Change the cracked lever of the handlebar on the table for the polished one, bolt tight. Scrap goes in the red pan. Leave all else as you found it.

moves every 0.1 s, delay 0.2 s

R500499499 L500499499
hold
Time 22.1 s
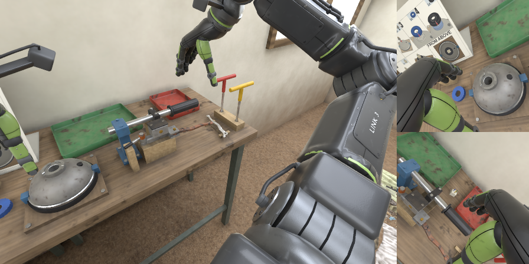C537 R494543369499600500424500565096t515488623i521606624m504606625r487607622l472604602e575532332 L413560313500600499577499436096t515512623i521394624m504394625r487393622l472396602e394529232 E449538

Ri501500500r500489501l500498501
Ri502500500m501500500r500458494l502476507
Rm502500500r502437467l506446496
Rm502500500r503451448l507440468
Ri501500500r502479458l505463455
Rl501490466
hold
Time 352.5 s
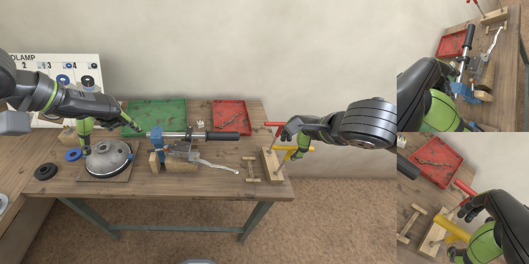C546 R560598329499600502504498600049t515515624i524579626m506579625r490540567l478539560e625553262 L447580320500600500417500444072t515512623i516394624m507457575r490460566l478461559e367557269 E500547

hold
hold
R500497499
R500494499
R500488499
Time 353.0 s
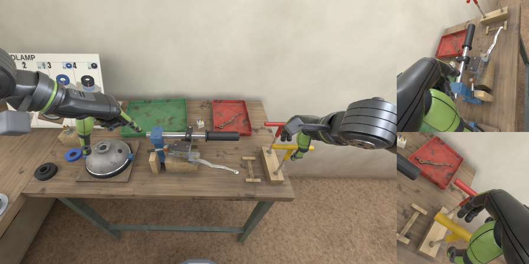C546 R560598329499600502504498600049t515515624i524579626m506579625r490540567l478539560e625553262 L447580320500600500417500444072t515512623i516394624m507457575r490460566l478461559e367557269 E500547

R500482499
R500475497
R500469492
R500468486
R500472480
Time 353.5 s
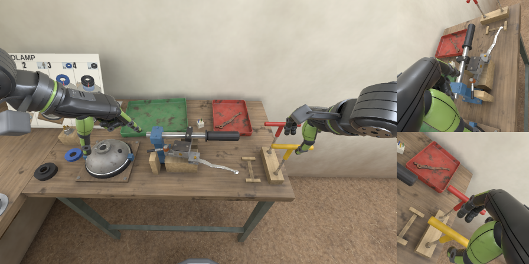C546 R560586327499600502504498600049t515515624i524579626m506580625r490540567l478539560e625551262 L447580320500600500417500444072t515512623i516394624m507457575r490460566l478461559e367557268 E500547

R500478479
R500485483
R500491489
R500496495
hold
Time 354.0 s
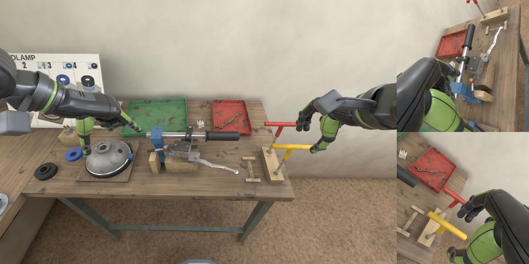C546 R560578319499600502504498600049t515515624i524579626m506580625r490540567l478539560e626548259 L447580320500600500417500444072t515512623i516394624m507457575r490460566l478461559e367557269 E500547

R500499500
hold
hold
hold
hold
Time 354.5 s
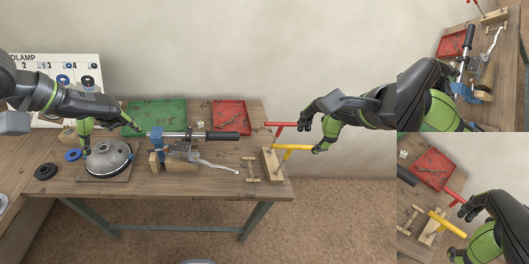C546 R560577319499600502504498600049t515515624i524579626m506580625r490540567l478539560e626548259 L447580320500600500417500444072t515512623i516394624m507457575r490460566l478461559e367557269 E500547

hold
hold
hold
hold
hold
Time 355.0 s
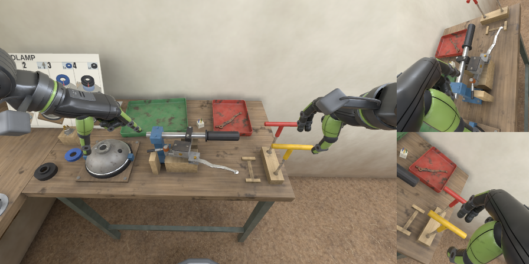C546 R560577319499600502504498600049t515515624i524579626m506580625r490540567l478539560e626548259 L447580320500600500417500444072t515512623i516394624m507457575r490460566l478461559e367557269 E500547

done
